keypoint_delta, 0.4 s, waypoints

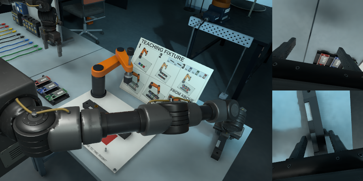R 483 745 671, 26 87 43, 85 0 -52, 58. L -405 637 1106, 0 100 0, 80 0 -60, 110. Base. Camera 758, 6 62 78, 100 -10 0

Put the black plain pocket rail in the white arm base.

R499507501535499479468499519 L500500500 B500500500
